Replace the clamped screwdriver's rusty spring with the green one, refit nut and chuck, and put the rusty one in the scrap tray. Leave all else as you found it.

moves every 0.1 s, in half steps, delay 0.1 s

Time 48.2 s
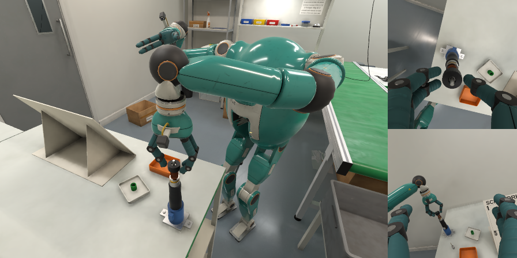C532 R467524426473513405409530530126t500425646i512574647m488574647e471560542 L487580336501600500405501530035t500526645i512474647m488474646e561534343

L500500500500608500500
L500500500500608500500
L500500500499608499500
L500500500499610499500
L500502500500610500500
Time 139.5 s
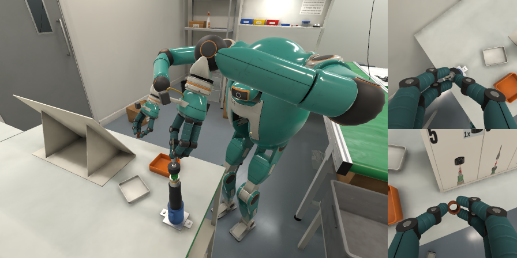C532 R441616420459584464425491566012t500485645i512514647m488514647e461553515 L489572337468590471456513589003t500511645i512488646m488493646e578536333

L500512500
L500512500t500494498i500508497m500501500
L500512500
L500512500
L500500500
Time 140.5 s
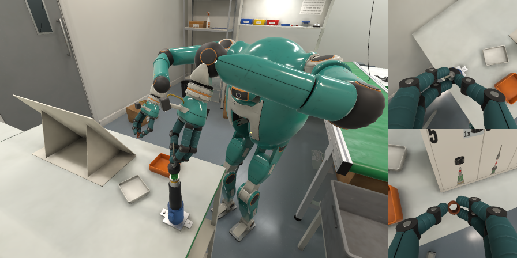C532 R441616421459584464425491566012t500485645i512514647m488514647e461553515 L489575337467590471456512589003t500511645i512488646m488493646e579537333

hold
L500504500t500491496i500511496m500503499
L500510500t500490495i500512495
L500514500t500489495i500513495m500504498
L500518500t500488494i500514494m500506497
L500522500t500487494i500515494m500507497
L500526500t500486493m500508497
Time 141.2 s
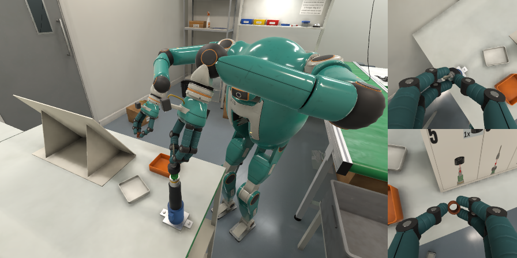C532 R441616421459584464425491566012t500485645i512514647m488514647e461553515 L489575337467590471456512589002t500510645i512488646m488493646e579538333

hold
L500524500i500513495m500510495
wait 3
L500516500
L500508500
L500500500
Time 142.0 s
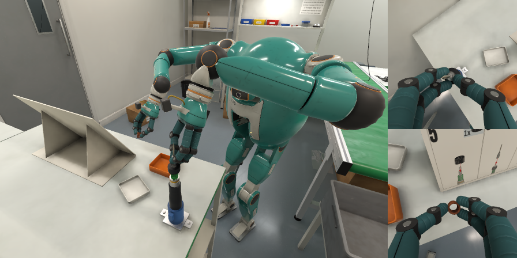C532 R441616421459584464425491566012t500485645i512514647m488514647e461554515 L489576337466589470456513589002t500509644i512487646m488493646e579538333

L500494500
L500494500
L500494500
hold
hold
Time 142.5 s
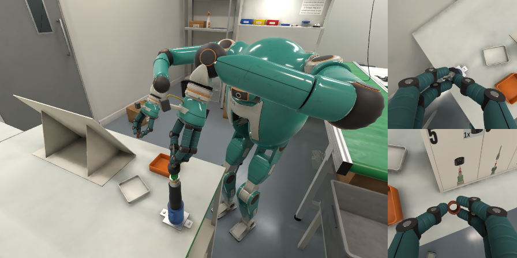C532 R441616420459584464425491566012t500485645i512514647m488514647e461553515 L489575337468590471456512589002t500509644i512487646m488493646e579538333

L500500500
hold
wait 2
R509502495500496500500 L500498500t500488495i500511496m500508497
R519500486499494501500 L500496500499502499500t500495498i500505499m500503499
R537496472499492501500 L500494500499504499500t500501500i500499500m500499500
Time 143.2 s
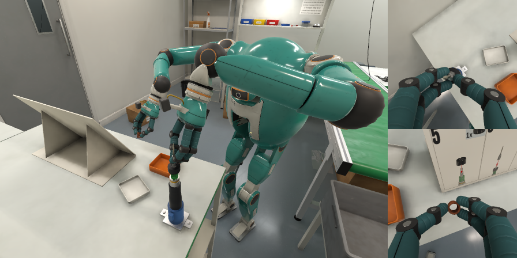C532 R442615420459584463424491564012t500485645i512514647m488514647e461553515 L489575337468590471456513589002t500510645i512487646m488493646e579538333

R555496459499492501500 L500494500t500502500i500498500m500498500
R570496446500490500500 L503486503t500503500i500497500m500496500
R577502439500490500500e501516432 L508480506501496501500t500504500i500496500m500495500
R579506435500492500500e503516425 L511466509t500511500i500490500m500487500
R577512437500492500500e509520423 L512454511t500515501i500487500m500483501
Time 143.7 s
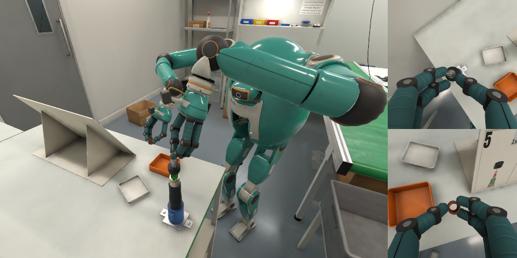C532 R459615406462583459419491558012t500485645i512514647m488514647e461557504 L490571338467590471456513589011t500514645i512484647m488489646e579536333

R568520445501492499500 L513448512i500490500
R554528455501492499500 L516450515t500508500
R534532475501492499500 L533468525498494507500m500496500
R515526490 L553490533495486512500m500498500
R504512496500498500500 L569516535496486514500t500501500
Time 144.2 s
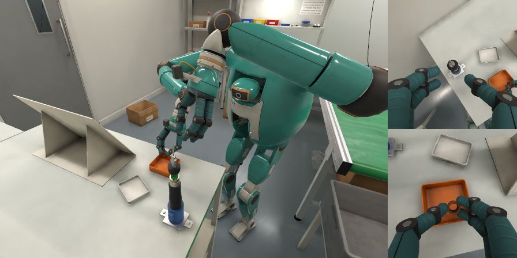C532 R473621395465584458415491552012t500485645i512514647m488514647e464563488 L496559343465588469453512587038t500528645i512472647m488473647e581530332

R501504499 L570532534497488511500
L554532524499492508500
L532522515501494504500
L514510506501496501500
hold
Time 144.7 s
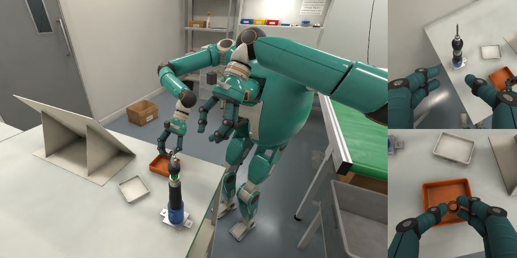C532 R474622394465584457415491551012t500485645i512514647m488514647e464564487 L510565349460584464444509582039t500529645i512472647m488473647e593533329

hold
hold
R500504497
R500506494
R500508494
R500508494
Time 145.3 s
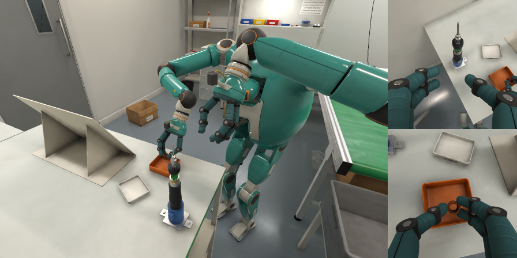C532 R474623394465584458415491552012t500485645i512514647m488514647e465565487 L510565349461585464444509582039t500529645i512472647m488473647e594533329

R501510492
R501510492
R500510494
R500510494
R500510494
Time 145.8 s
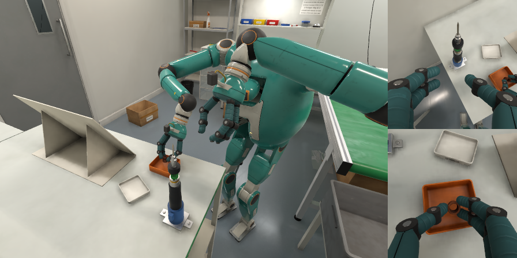C532 R474625392465584458415491552012t500485645i512514647m488514647e466566485 L510565349461585464444509582039t500529645i512472647m488473647e594533329

R500510494
R499510496
R499510496e502498496
R500510497
R500508497
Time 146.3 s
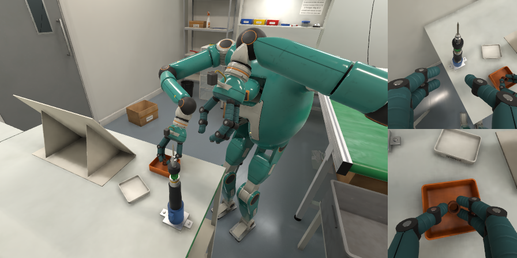C532 R474628391465584458415491552012t500485645i512514647m488514647e466568484 L510565349461585464444509582039t500529645i512472647m488473647e594533329

R500512500
R500512500
R500512500
R500510500
R500512500
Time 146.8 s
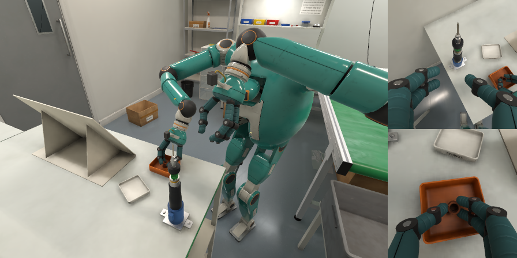C532 R474631390465584457415491552012t500485645i512514647m488514647e467569484 L510565349461585464444509582039t500529645i512472647m488473647e594533329

R500500500
hold
R500498500
hold
hold
